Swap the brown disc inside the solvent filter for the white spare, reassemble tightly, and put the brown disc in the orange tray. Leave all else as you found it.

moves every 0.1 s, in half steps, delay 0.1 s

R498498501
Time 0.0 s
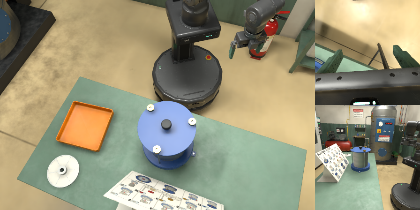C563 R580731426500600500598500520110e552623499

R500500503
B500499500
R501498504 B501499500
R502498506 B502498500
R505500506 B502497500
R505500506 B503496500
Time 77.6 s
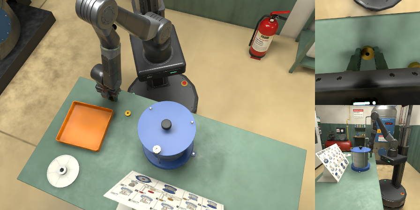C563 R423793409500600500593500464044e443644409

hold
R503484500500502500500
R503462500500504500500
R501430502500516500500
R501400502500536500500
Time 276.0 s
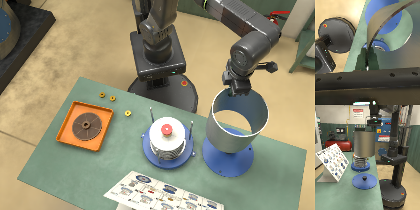C563 R550696358500600502508502400004e506624438

R498492501
hold
hold
hold
R496492501
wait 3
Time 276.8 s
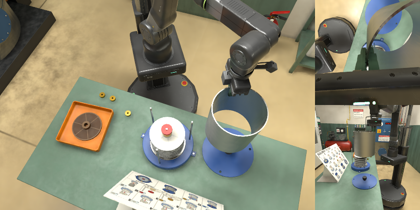C563 R550696359500600502508502400004e506624438

R478482504
R453468508
R424452513492502499500
R403446514
R387454516494500499500
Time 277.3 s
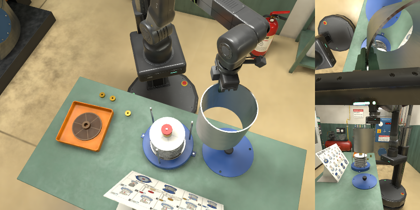C563 R535688361500600501508501400004e498621445

R381472518
R379494519
R381514518
R388532518
R399540516
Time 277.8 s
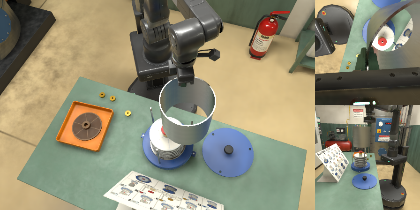C563 R504689365501600501508501400004e488619455

R425536514
R452524509
R478510504
hold
hold
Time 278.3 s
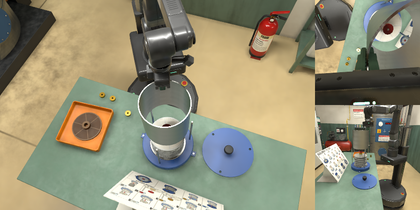C563 R492696367500600501508501400004e486619457

R500494500
hold
R500504500493500500500
R500524500
R501542502
R500552500
